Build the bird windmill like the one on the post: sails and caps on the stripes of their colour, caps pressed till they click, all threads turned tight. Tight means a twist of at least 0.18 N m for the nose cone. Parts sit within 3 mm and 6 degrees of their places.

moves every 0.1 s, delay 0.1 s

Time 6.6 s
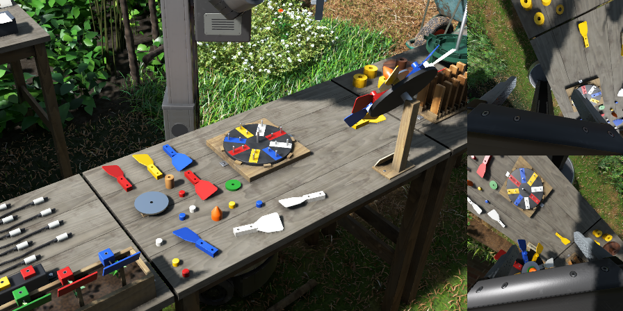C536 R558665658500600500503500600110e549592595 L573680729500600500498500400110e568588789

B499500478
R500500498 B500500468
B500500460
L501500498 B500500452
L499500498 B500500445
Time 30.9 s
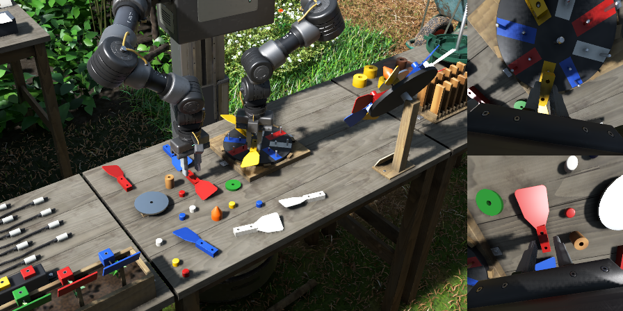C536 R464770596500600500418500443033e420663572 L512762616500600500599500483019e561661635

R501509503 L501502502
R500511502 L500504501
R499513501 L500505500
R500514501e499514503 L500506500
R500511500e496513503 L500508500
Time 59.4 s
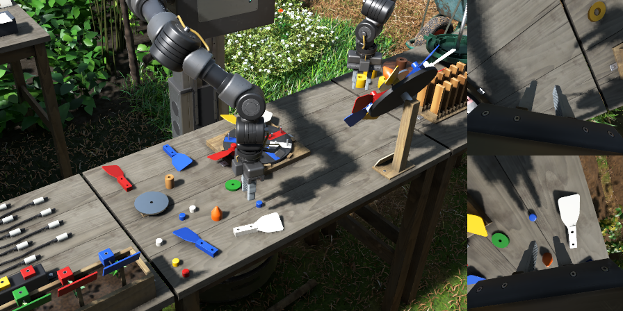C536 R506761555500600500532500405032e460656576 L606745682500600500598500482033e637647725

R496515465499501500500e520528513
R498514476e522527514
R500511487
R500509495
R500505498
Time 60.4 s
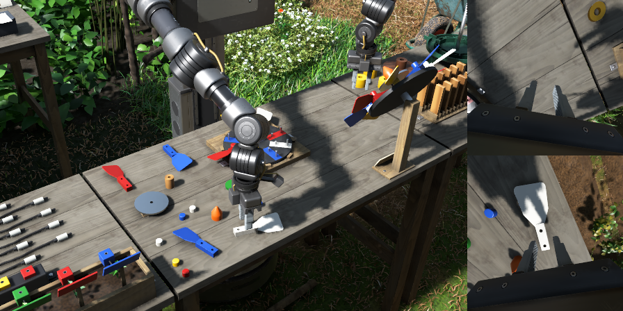C536 R504769538500600500531500405032e470671583 L606745682500600500598500482033e637646725

R499502501
R499504502
R499506502500501500500
R499509502
R499512502
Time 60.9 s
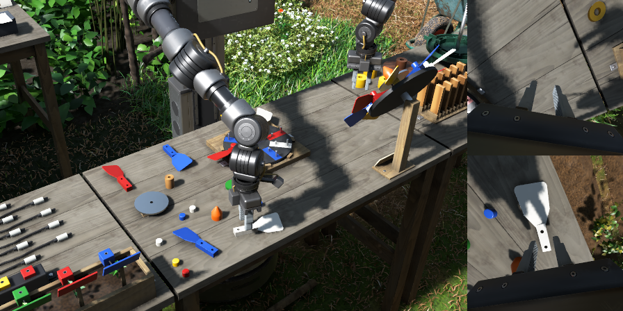C536 R504771538500600500531500405032e470672583 L606745682500600500598500482033e637646725

R500514501
R500513500
R500510500
R500506500
hold
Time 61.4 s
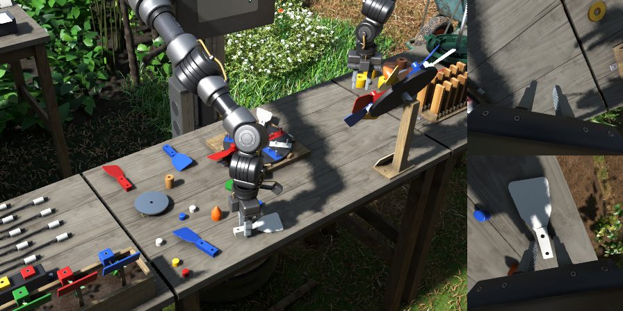C536 R504777539500600500530500405032e473678587 L606745682500600500598500482033e637646725

R500501500
hold
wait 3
R500500500500500500468
hold
R500500500
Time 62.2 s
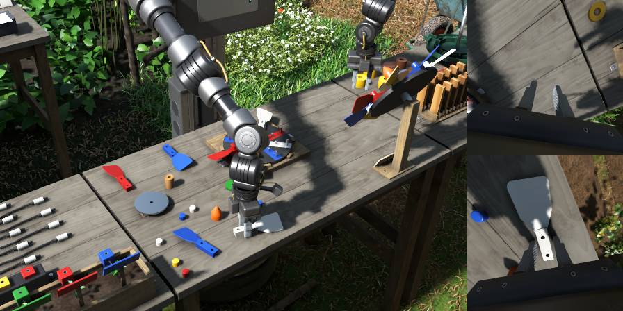C536 R504778539500600500530500405031e473679588 L606745682500600500598500482033e637646725

hold
R500499500
R500496500
R499492500
R499486501
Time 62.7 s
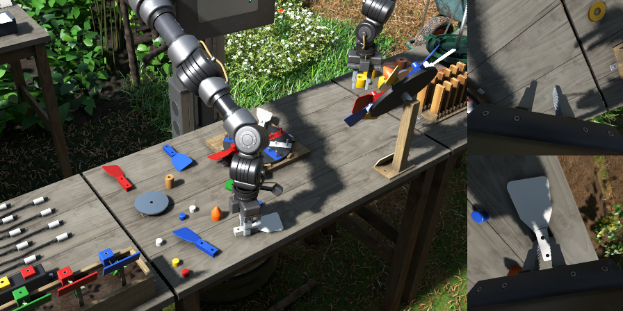C536 R504777539500600500530500405019e473679588 L606745682500600500598500482033e637646725

R500481503500501500500
R502475508500502500500
R505473516501503500500
R509474527501503500500
R512478537500505500500
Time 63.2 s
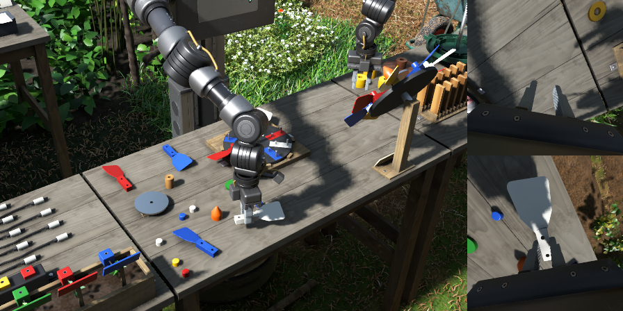C536 R505767542500600500528500404019e465667580 L606745682500600500598500482033e637646725

R516481546500506500500
R518484552501507500500
R518486555501508500500
R518487556501508500500
R519488556501508500500
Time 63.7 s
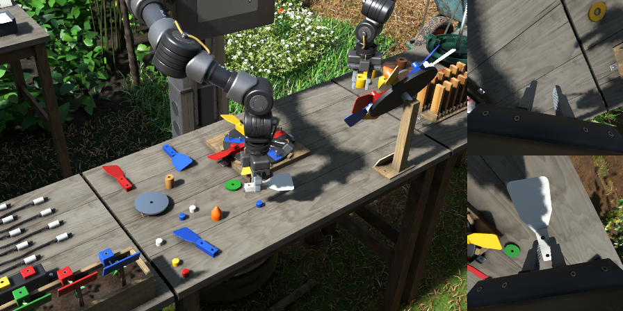C536 R513757566500600499517499401019e460660577 L606745682500600500598500482033e637646725

R519489556501508500500
R519490556500508500500
R519492557500508500500e527496512
R519495557501508500500e534490516
R519498556501509500500e536491519
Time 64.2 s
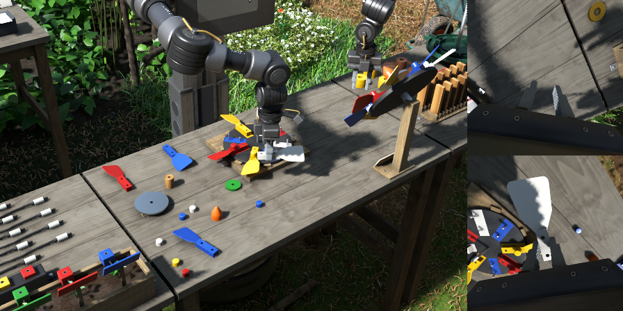C536 R523752595501600499502499400019e469659581 L606745682500600500598500482033e637647725

R518500556500509500500
R517501555500508500500e535500524
R516503549501507500500e535498526
R514507542501506500500
R511511531500505500500
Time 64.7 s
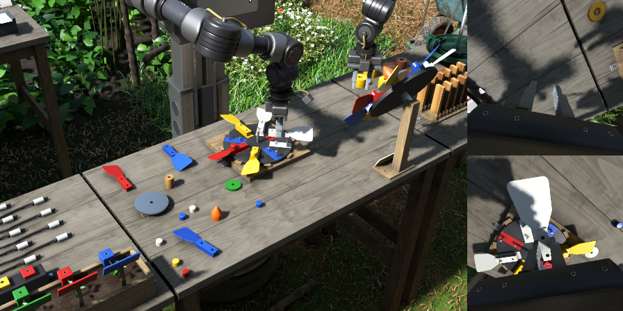C536 R533752623500600500488500401019e488656592 L606745682500600500598500482033e637647725

R507515522500503500500
R503517512
R501516504
R500512501
R500508500
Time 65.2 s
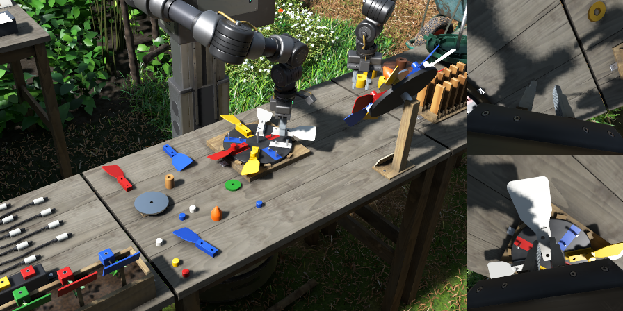C536 R536759633500600500483500401019e494663599 L606745682500600500598500482033e637647725

hold
R500501500500501500500
hold
hold
hold
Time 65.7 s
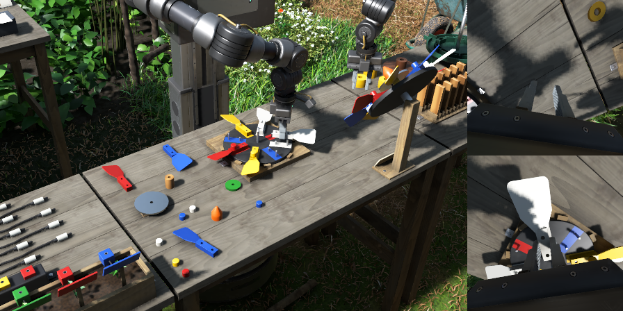C536 R536762633500600500482500402019e494665599 L606745682500600500598500482033e637647725

R499500500
R500502500
R500503500
R500504500
R499505500
R500506500
R500508500
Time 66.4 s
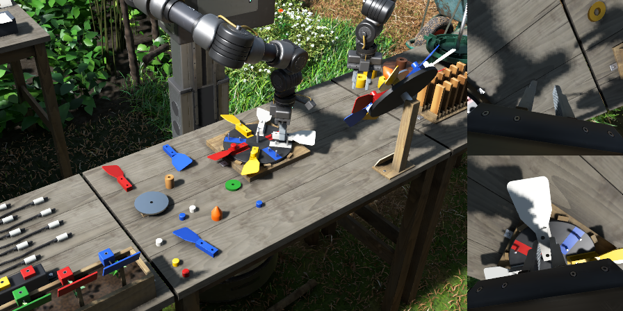C536 R536763633500600500482500402019e494666600 L606745682500600500598500482033e637647725

R500509500
R500509500
R500508500
R500507500
R499506500
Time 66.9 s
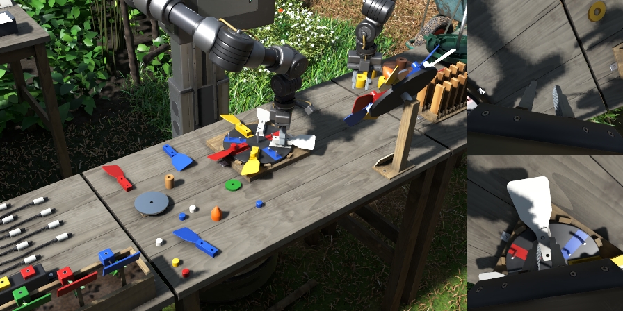C536 R536768633500600500482500402019e494669601 L606745682500600500598500482033e637647725

R500504500
R500502500
R500501500
hold
hold
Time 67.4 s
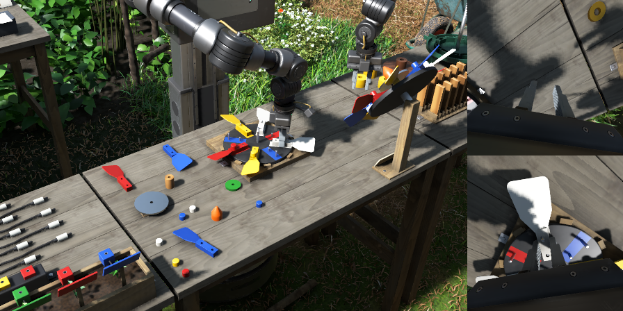C536 R536770633500600500482500402019e494670601 L606745682500600500598500482033e637647725

R499500500500500500514
hold
R500500500
hold
R500498500
R500495500
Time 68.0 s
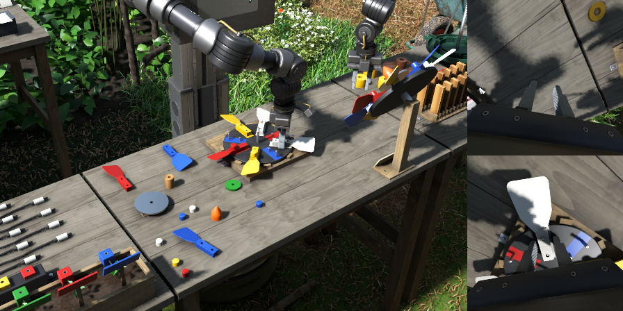C536 R536770633500600500482500402033e494670601 L606745682500600500598500482033e637647725

R500489500
R499482500
R497476500
R494472500500501500500
R487473500500503500500
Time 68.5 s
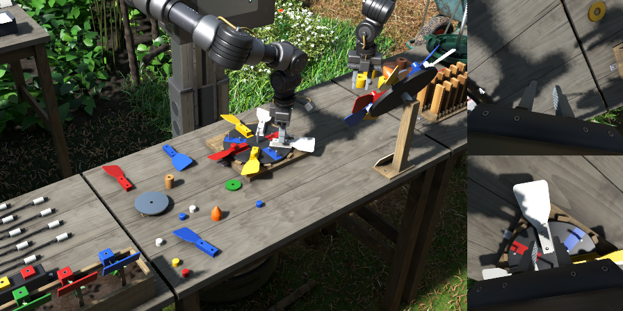C536 R536763633500600500482500402033e494666599 L606745682500600500598500482033e637647725

R478477499500506500500
R466483497500509500500e482487482
R455490497500511500500e479482480
R446496497500513501500e475488479
R441499497501515501500e469496477
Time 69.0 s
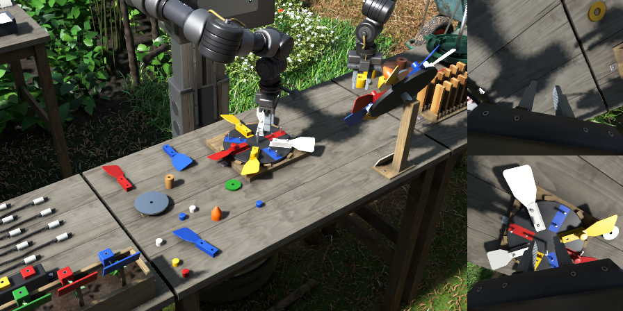C536 R522752633501600499470500404033e486657591 L606745682500600500598500482033e637647725

R439501496501515501500
R439503496500515500500
R440505497500515500500
R441508497500514501500
R442511497500514501500
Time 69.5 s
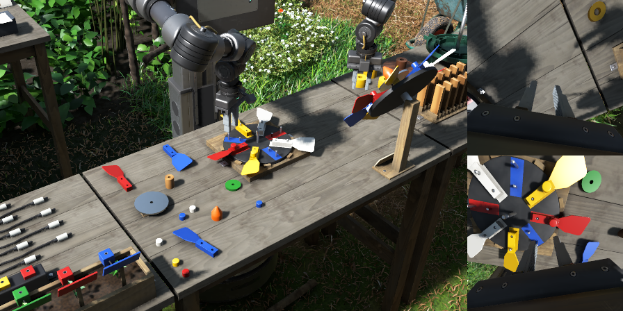C536 R491753631501600500446500416033e469659580 L606745682500600500598500482033e637646725

R442513497500515501500
R442514497500514500500e454519489
R443515497500514500500
R447516497500513500500
R455517498500511501500e437526499
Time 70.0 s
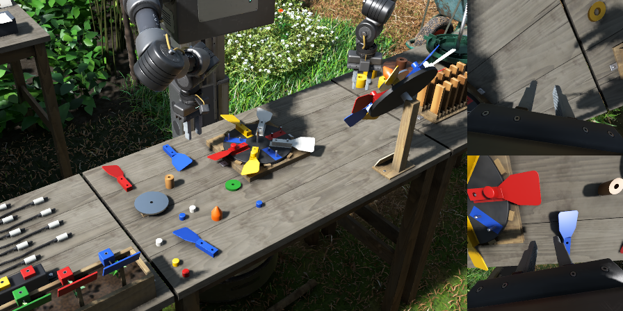C536 R461760629501600500426500433033e445669574 L606745682500600500598500482033e637646725

R466517498500508501500
R477516498500506500500
R487512499
R495509500500501500500
R499506500
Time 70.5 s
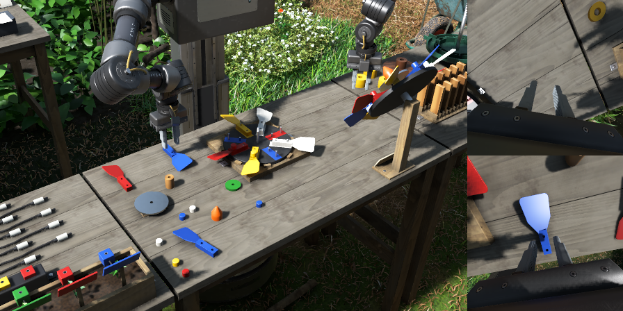C536 R445768628500600500417500444033e418679576 L606745682500600500598500482033e637646725

hold
hold
hold
R501500501
R501502501
R501504502500501500500
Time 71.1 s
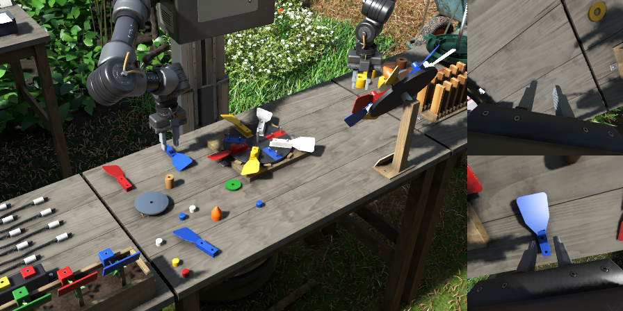C536 R445769629500600500417500444033e417680576 L606745682500600500598500482033e637646725

R502506502
R502509502
R501512502
R500513501
R500513500
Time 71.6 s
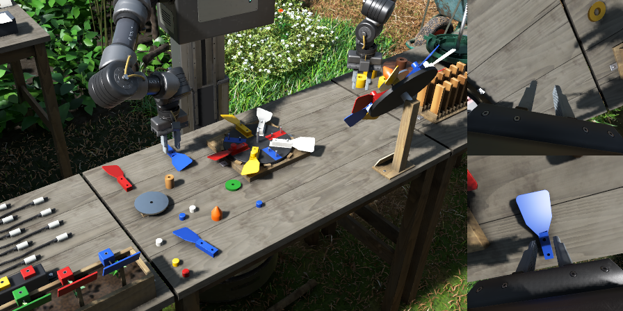C536 R445773629500600500417500444033e417683577 L606745682500600500598500482033e637646725

R500510500
R499507500
R500503500
hold
hold
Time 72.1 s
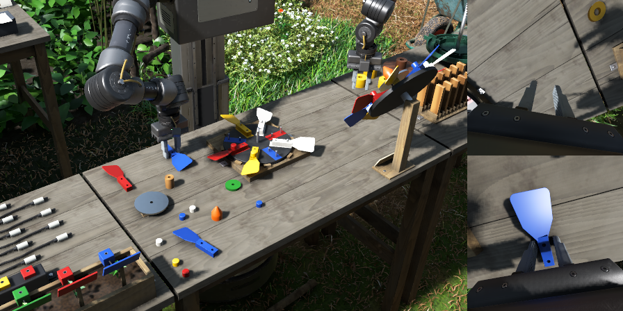C536 R445778629500600500417500444033e414687579 L606745682500600500598500482033e637646725

hold
R500500500500500500467
hold
hold
hold
hold
